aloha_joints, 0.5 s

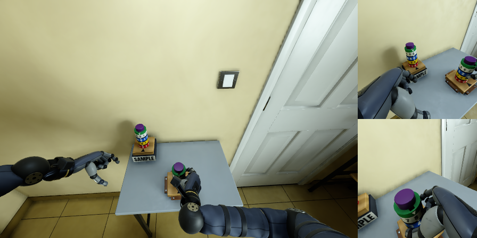R joints 27 26 -81 121 -26 -95 146, 435 -30 96, 58 47 -67, 63 -78 -1, 46, tips 15 5 124, 15 88 125, 6 43 74, -10 40 66, -21 39 59. L joints 110 84 -135 125 81 -23 38, 423 241 185, -10 -49 -87, -98 21 0, 51, tips 15 -2 124, 15 -92 125, 6 -44 74, -10 -41 66, -21 -39 60. Torso joints 739. Base. Camera 135 -5 680, 76 -4 -64, -6 -100 0
[1.920, 1.470, -2.350, 2.189, 1.419, -0.394, 0.659, 0.53, 0.015, -0.002, 0.124, 0.015, -0.092, 0.125, 0.006, -0.044, 0.074, -0.010, -0.041, 0.066, -0.021, -0.039, 0.060, 0.478, 0.461, -1.412, 2.109, -0.460, -1.665, 2.551, 0.48, 0.015, 0.005, 0.124, 0.015, 0.088, 0.125, 0.006, 0.043, 0.074, -0.010, 0.040, 0.066, -0.021, 0.039, 0.059, 0.739, 0.000, 0.000, 0.000]

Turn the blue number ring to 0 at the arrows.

[1.919, 1.471, -2.351, 2.188, 1.423, -0.393, 0.654, 0.53, 0.015, -0.001, 0.124, 0.015, -0.091, 0.125, 0.006, -0.044, 0.074, -0.010, -0.041, 0.066, -0.021, -0.039, 0.059, 0.451, 0.413, -1.387, 2.092, -0.494, -1.729, 2.536, 0.48, 0.015, 0.005, 0.124, 0.015, 0.088, 0.125, 0.006, 0.043, 0.074, -0.010, 0.040, 0.066, -0.021, 0.039, 0.059, 0.740, 0.000, 0.000, 0.000]
